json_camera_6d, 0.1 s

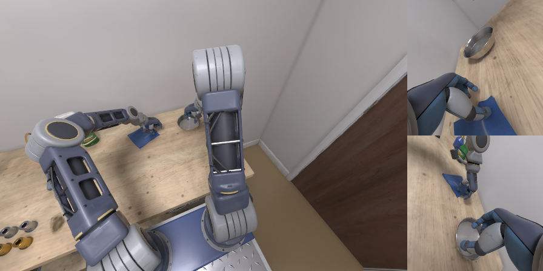R -67 -86 790, 0 66 75, -86 -39 34, 20, tips 12 16 105, 13 62 105, 5 37 63, -8 34 56. L -286 -31 886, 1 66 75, -61 60 -51, 27, tips 12 -13 104, 12 -68 106, 5 -37 62, -8 -34 56. Camera 681, 0 -66 -75
{"right": {"position": [-0.067, -0.086, 0.790], "rotation": [-0.513, 0.645, -0.566, -0.858, -0.387, 0.337], "gripper": 0.020, "thumb": [0.012, 0.016, 0.105], "index": [0.013, 0.062, 0.105], "middle": [0.005, 0.037, 0.063], "ring": [-0.008, 0.034, 0.056]}, "left": {"position": [-0.286, -0.031, 0.886], "rotation": [0.789, 0.460, -0.408, -0.614, 0.598, -0.515], "gripper": 0.027, "thumb": [0.012, -0.013, 0.104], "index": [0.012, -0.068, 0.106], "middle": [0.005, -0.037, 0.062], "ring": [-0.008, -0.034, 0.056]}}

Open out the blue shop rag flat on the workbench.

{"right": {"position": [-0.067, -0.085, 0.790], "rotation": [-0.513, 0.645, -0.567, -0.858, -0.387, 0.337], "gripper": 0.020, "thumb": [0.012, 0.017, 0.105], "index": [0.013, 0.062, 0.105], "middle": [0.005, 0.037, 0.063], "ring": [-0.009, 0.034, 0.056]}, "left": {"position": [-0.297, -0.035, 0.871], "rotation": [0.854, 0.390, -0.343, -0.520, 0.645, -0.560], "gripper": 0.028, "thumb": [0.012, -0.012, 0.104], "index": [0.013, -0.068, 0.106], "middle": [0.005, -0.037, 0.062], "ring": [-0.008, -0.034, 0.056]}}
